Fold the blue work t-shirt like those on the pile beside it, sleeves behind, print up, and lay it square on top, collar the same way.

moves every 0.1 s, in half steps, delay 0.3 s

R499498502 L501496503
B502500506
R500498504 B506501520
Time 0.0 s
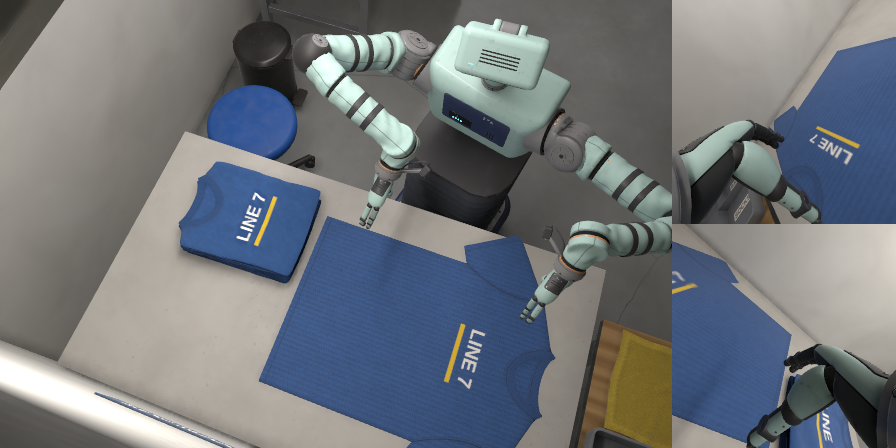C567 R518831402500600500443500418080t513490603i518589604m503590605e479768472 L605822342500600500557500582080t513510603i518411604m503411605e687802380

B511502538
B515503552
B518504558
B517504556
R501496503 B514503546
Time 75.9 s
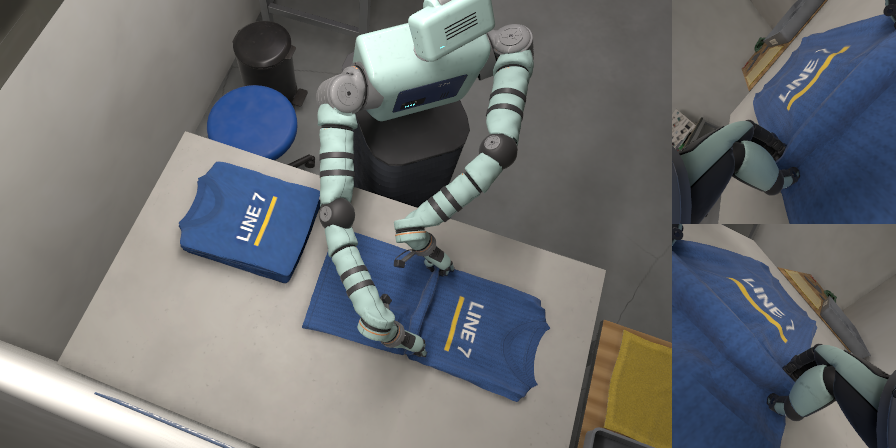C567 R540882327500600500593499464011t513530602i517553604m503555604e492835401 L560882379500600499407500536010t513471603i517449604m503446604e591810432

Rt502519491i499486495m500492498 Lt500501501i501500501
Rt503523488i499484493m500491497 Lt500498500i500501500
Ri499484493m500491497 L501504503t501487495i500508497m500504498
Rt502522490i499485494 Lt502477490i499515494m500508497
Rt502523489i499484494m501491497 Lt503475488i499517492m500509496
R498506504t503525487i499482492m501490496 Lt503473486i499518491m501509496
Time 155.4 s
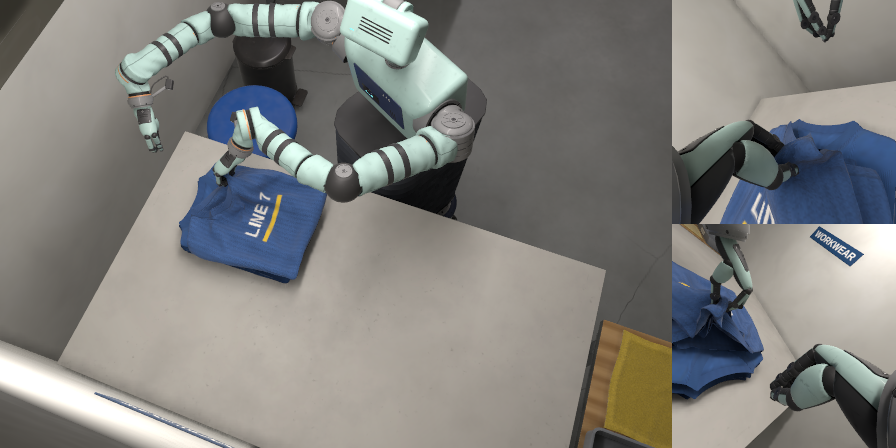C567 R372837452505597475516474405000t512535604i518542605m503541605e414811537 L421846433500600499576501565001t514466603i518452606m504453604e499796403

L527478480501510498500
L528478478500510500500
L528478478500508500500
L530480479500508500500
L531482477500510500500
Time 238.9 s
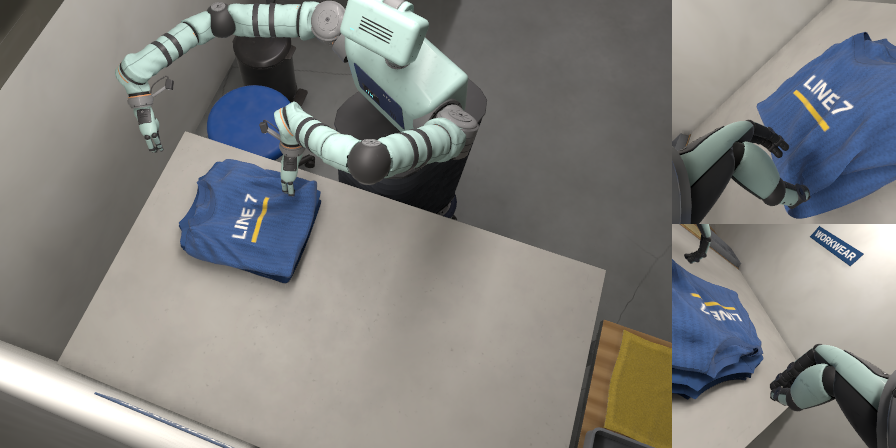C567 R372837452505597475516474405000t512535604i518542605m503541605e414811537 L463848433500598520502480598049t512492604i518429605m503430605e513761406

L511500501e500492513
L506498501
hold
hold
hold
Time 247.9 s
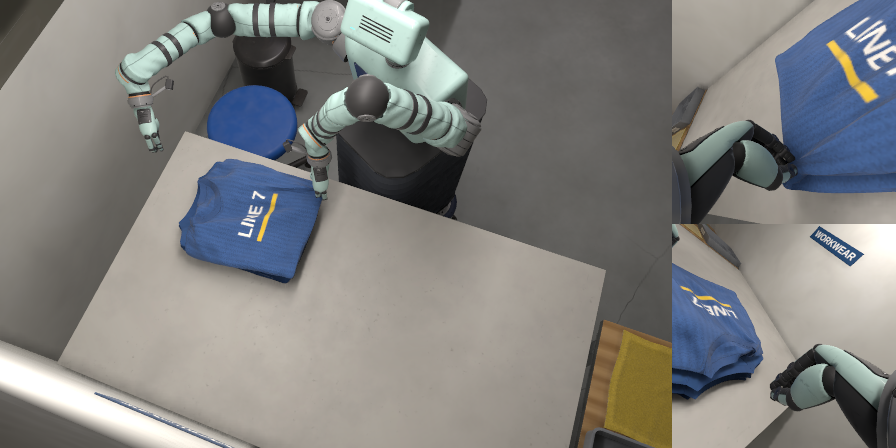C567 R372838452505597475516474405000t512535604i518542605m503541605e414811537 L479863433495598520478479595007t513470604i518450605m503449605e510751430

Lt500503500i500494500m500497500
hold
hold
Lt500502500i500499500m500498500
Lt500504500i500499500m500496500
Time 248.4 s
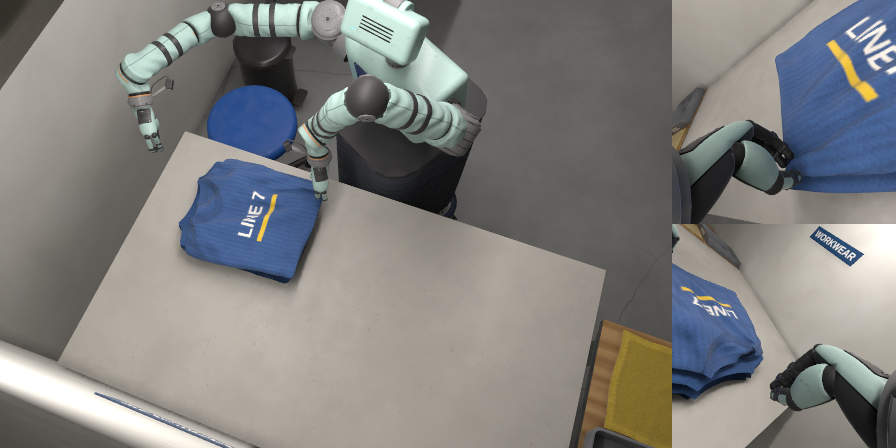C567 R372838452505597475516474405000t512535604i518542605m503541605e414811537 L479863433495598520478479595017t513475604i518444605m503446605e510751430

hold
hold
hold
Lt500504500i499497500m500497500
hold
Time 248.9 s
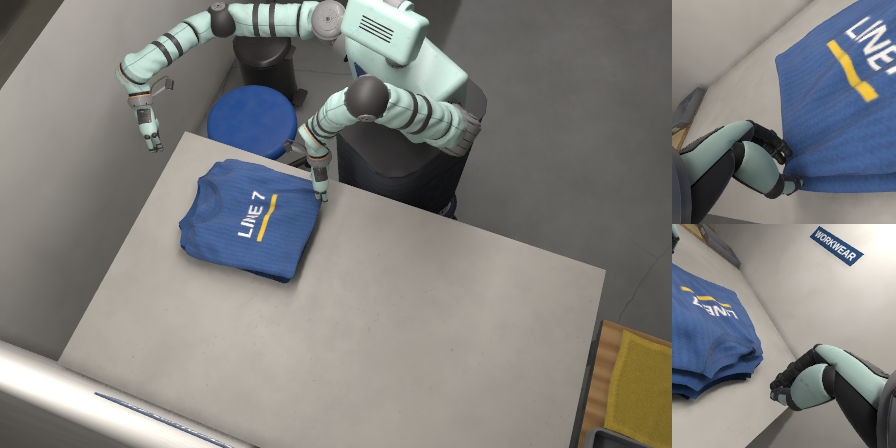C567 R372838452505597475516474405000t512535604i518542605m503541605e414811537 L479863433495598520478479595026t513480604i518441605m503441605e510751430

hold
L503496499t500501500
L503490499t500502500i500497501m500498500
L504484500t500501500i500498501
L504474500500502500500t500503500i500497500m500497500
L503466499501504498500t500501500i500499500m500499500
L504458497501506498500t500504500i500496500m500496500
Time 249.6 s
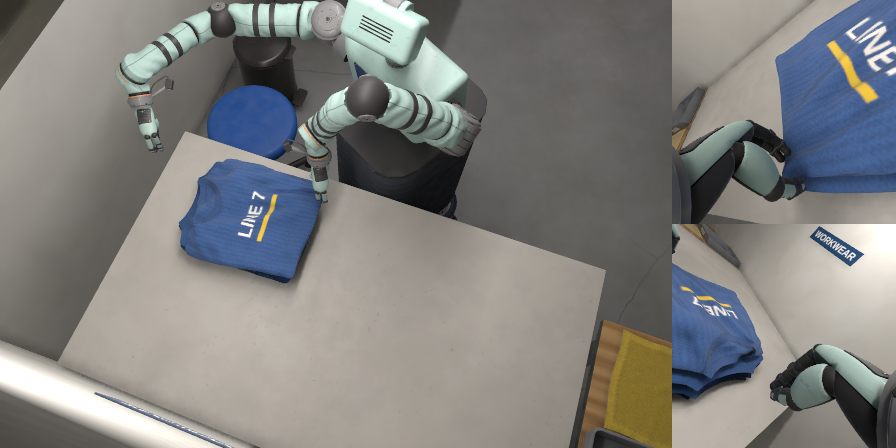C567 R372838452505597475516474405000t512535604i518542605m503541605e414811537 L479862433495598520478479595034t512484604i517437605m503438606e512750430

L504454497500508500500t500501500i500499500m500499500
L505454498500508500500t500506500i500494500m500494500
L505454498498510499500t500501500i500499500m500499500
L504456495498512499500t500506500i500494500m500494500
L503456495497514501500t500501500i500499500m500499500
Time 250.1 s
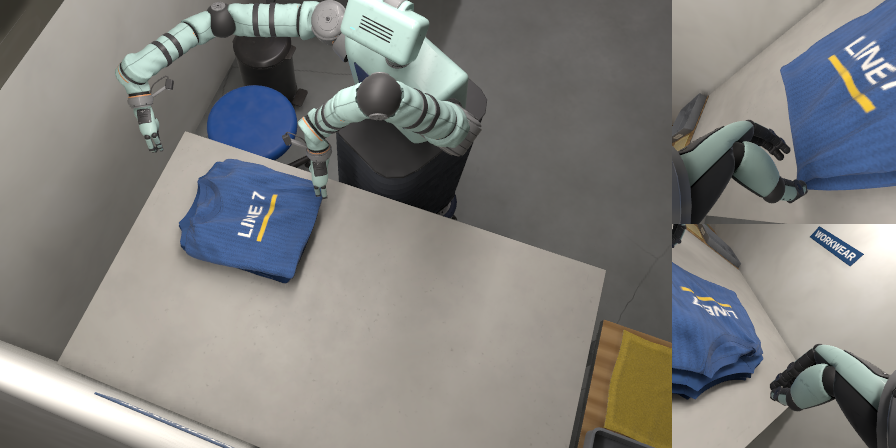C567 R372838452505597475516474405000t512535604i518542605m503541605e414811537 L479852432497598521483479596040t512487604i517434606m503434606e519744427

L502458492496514500500t500507500i500494500m500494500
L502460490496516500500t501502500i500499500m500499500e525492479
L502462490496518500500t501507500i500494500m500494500e524498463
L503462488494520499500t500502500i500498500m500498500e522502457
L502462486493522501500t500507500i500493500m500493500e522500466
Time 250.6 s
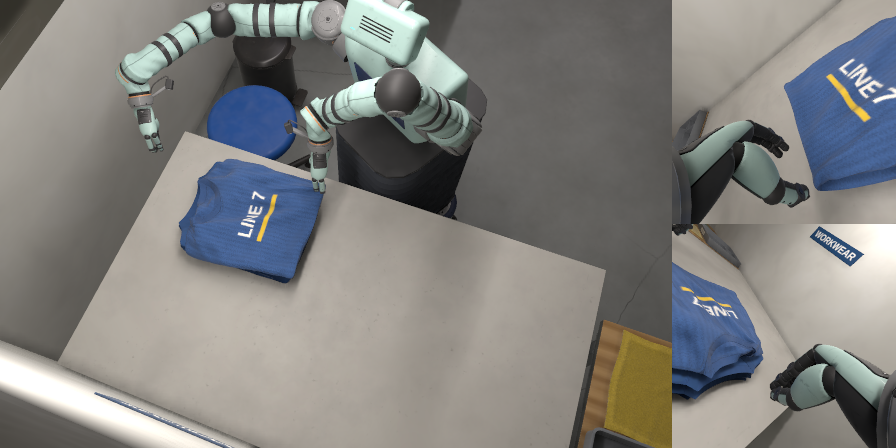C567 R372838452505597475516474405000t512535604i518542605m503541605e414811537 L480840431499598518495482598051t512493605i517428606m503428606e528739424

L502466486493522501500t500503500i500498500m500498500e522500468
L504470486493522501500t500507500i500493500m500493500e518502471
L503474488493520501500m500497500
L502480490495516502500t500507500i500493500m500492500
L502486492497510501500t500508498i500492498m500490499e506508478
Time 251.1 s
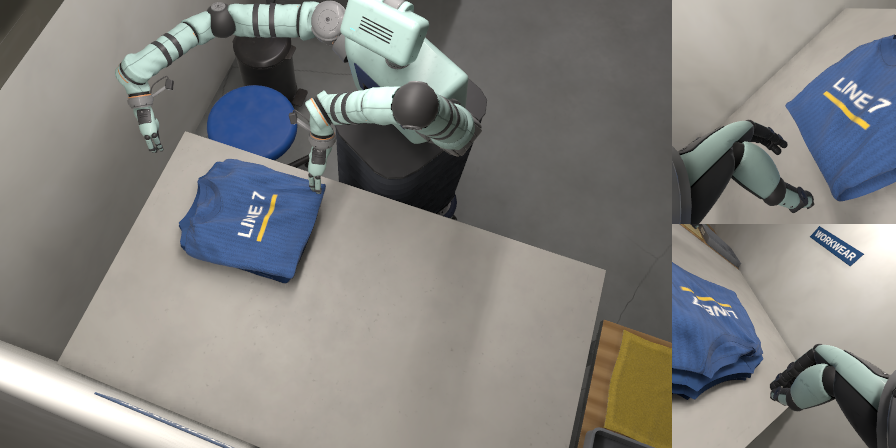C567 R372837452505597475516474405000t512535604i518542605m503541605e414811537 L480831427502599512515488598063t513499605i517422606m503423606e535739415

L502492496498506499500e500510480
Lt500504499
hold
hold
hold
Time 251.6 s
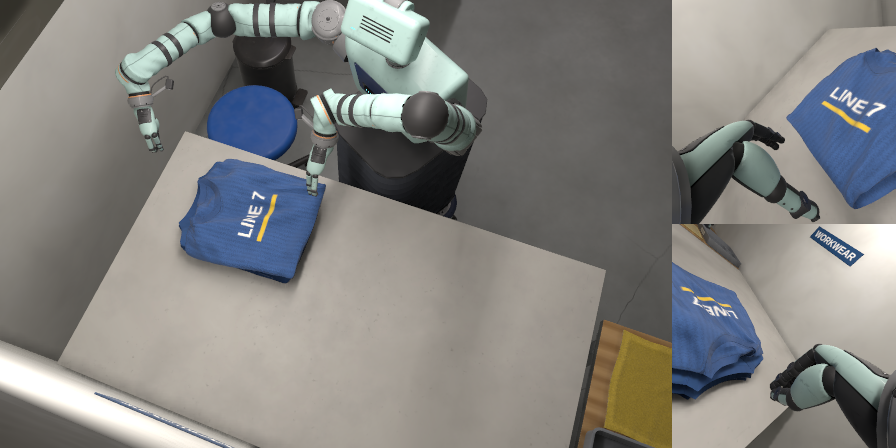C567 R372838452505597475516474405000t512535604i518542605m503541605e414811537 L480828425503600508526491596080t513509603i518412604m503411605e538740411

R505494503 L508496493499502502500
R505490503500502500500t500495501i500505501m500508502 L511496485499504502500
R506486505t500475503i502525503m499529504 L516496481499506502500
R507484508502502501500t500461501i501542500m500544501 L518494475499506502500e520512463
R508480511502504501500t501460498i499540498 L523494469497508501500e525522448
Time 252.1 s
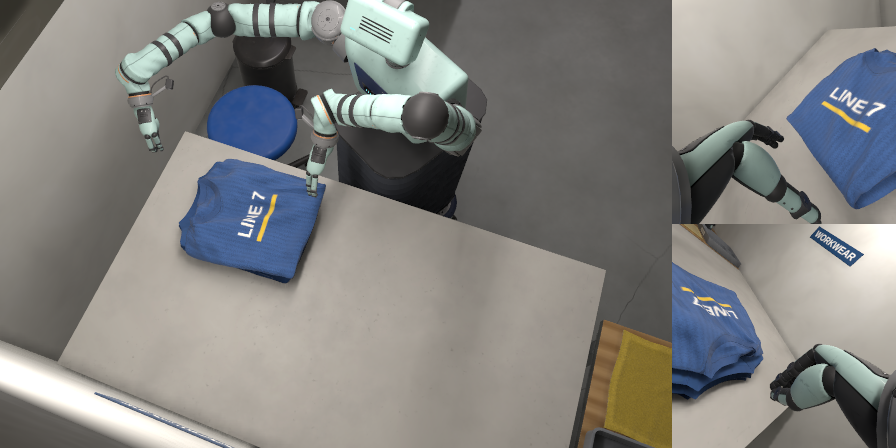C567 R372837452505597475516474405000t512535604i518542606m503541605e414811537 L480827424503600508527492596080t512510603i518411604m503410605e539739410

R509478513502504501500i498526495 L527494462497510501500
R509476513502504501500m500511497 L528492460497512501500
R509474513502504501500m500506498 L529492463497512501500
R509476513500506500500 L528492464497510501500e542526453
R507478512500506500500 L527492462497510501500e543536447
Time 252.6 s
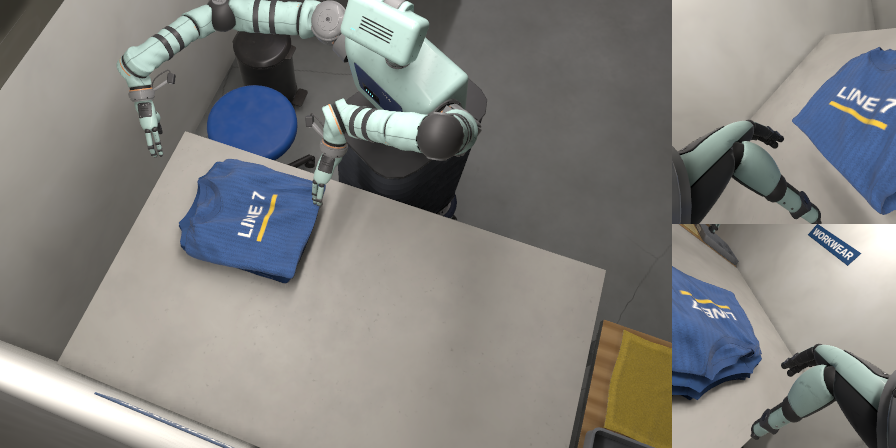C567 R374833455503597476513476404080t513492604i518586605m503585607e414808542 L486826415502600506535493593080t512510603i518411604m503410605e549743398

R507478512503504499500 L528492460497512501500e548536454
R507476512503504499500 L528494460497512501500e550532464
R509476513502504501500 L527492462496510503500e551532471
R508478515502504501500 L527492462496510503500
R508478515502504501500 L527492462497510501500
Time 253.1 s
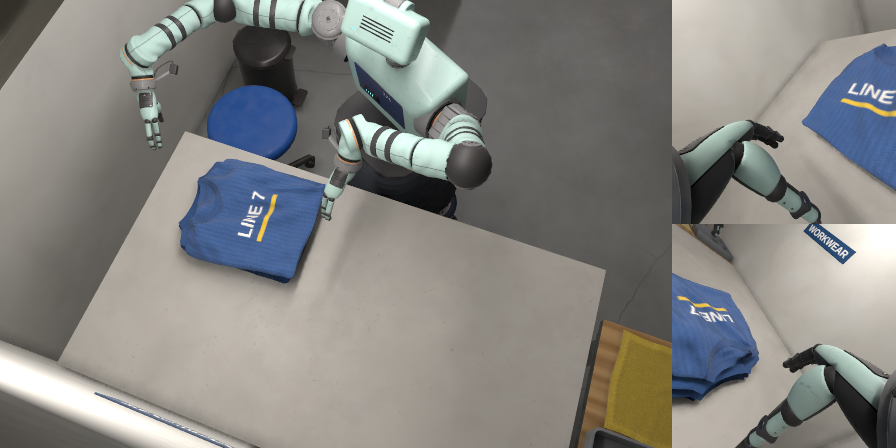C567 R375827458502597477508477403080t513489603i518586605m503590605e415804546 L492825405502600504545496589080t512510603i518411604m503410605e563751387

R507478512502504501500 L526492464497510501500
R506480510502504501500 L524494467497510501500
R506482510 L522494473497508501500
R505486509500502500500 L517494479497506501500
R504488506 L511494485497504501500
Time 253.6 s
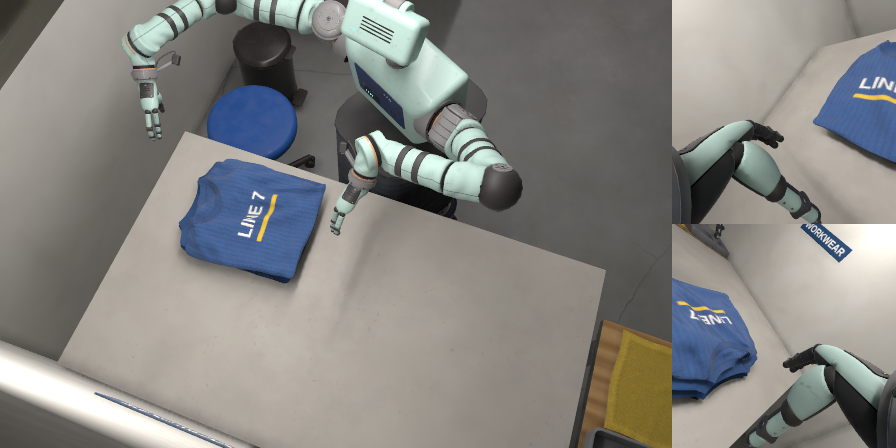C567 R376822462501598479504479402080t513489603i518586605m503590605e416801550 L499823394500600502554499584080t512510603i518411604m503410605e579761381

hold
hold
L502498501
hold
hold
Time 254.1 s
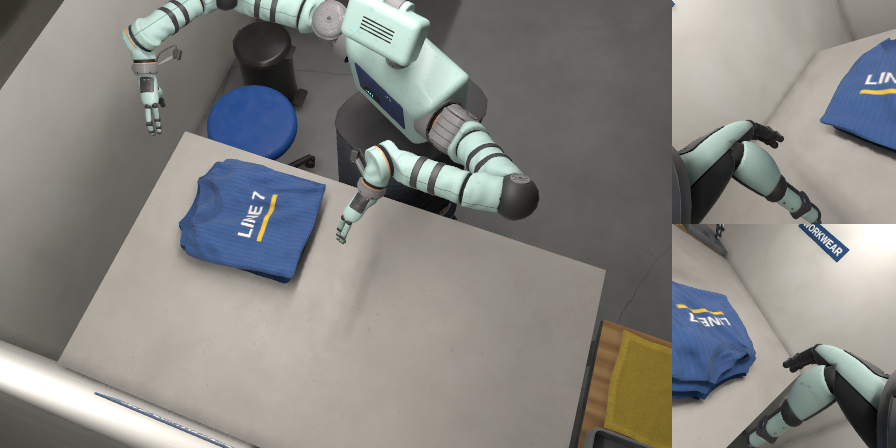C567 R377820463500598479503479402080t513489603i518586605m503590605e417800551 L502823390499600500558500582080t512510603i518411604m503410605e584765380

hold
hold
hold
hold
hold
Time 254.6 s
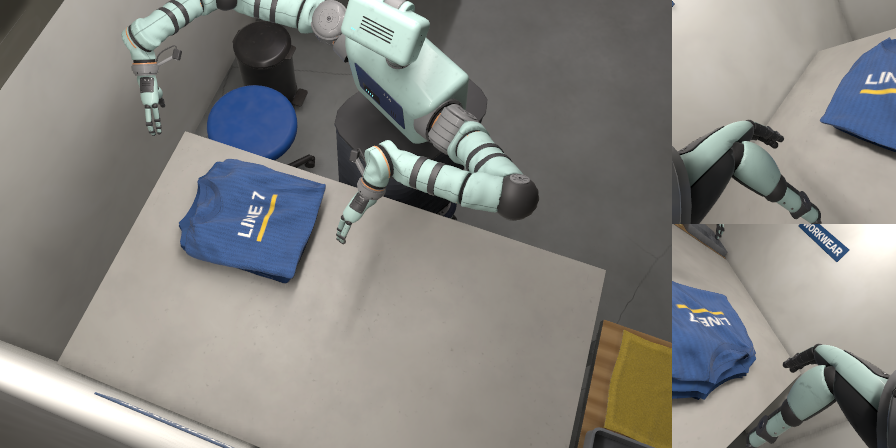C567 R377820463500598479503479402080t513489603i518586605m503590605e417800551 L502823390499600500557500582080t512510603i518411604m503410605e584765380

hold
hold
hold
hold
hold
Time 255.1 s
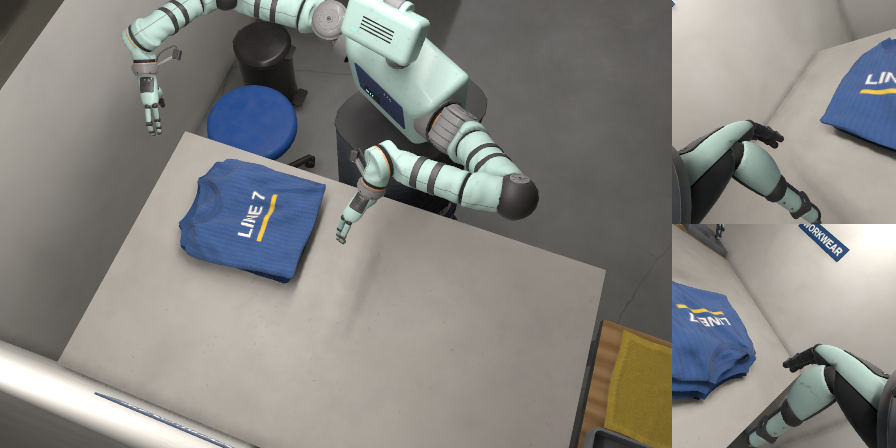C567 R377820463500598479503479402080t513489603i518586605m503590605e417800551 L502823390499600500557500582080t512510603i518411604m503410605e584765380

done
